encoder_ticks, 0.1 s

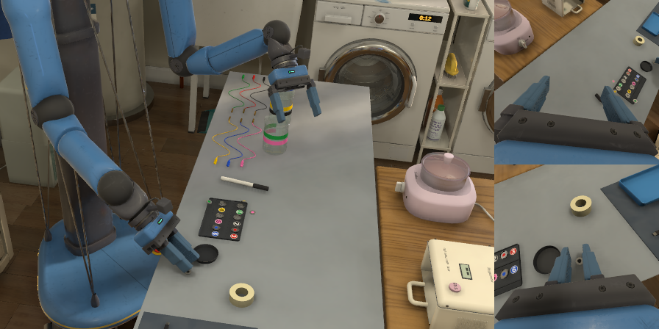R joints 8 10 81 32 -50 137, 649 -203 34, 70 31 -64, 40 -92 -1, 24. L joints 17 2 122 27 -85 149, 548 258 191, 67 -26 -69, -36 -93 0, 94. Torso joints 694. Camera 1404 -853 967, -56 61 -56, 71 70 6
2136,2159,2975,2408,1478,3611,24,2246,2071,3439,2351,1076,3741,94,694

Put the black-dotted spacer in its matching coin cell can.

2134,2158,2971,2403,1489,3614,24,2246,2071,3439,2350,1076,3741,94,694
